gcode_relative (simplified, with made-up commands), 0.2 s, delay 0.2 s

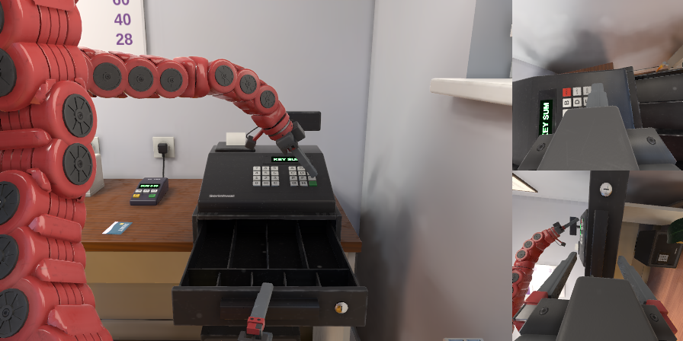R 327 -375 37, 93 38 0, 0 0 -100, 80. L 734 -257 167, 52 -35 -78, -80 -51 -31, 0. Camera -150 -668 425, 81 53 -26, 55 -84 0

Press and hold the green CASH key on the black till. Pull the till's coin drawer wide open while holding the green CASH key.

T1 G91 G1 X-10.4 Y1.3 Z-0.6 A0.7 B-0.5 C0.1 S79.7
T2 G91 G1 X-3.4 Y-0.6 Z9.8 A0.0 B0.0 C0.0 S56.1
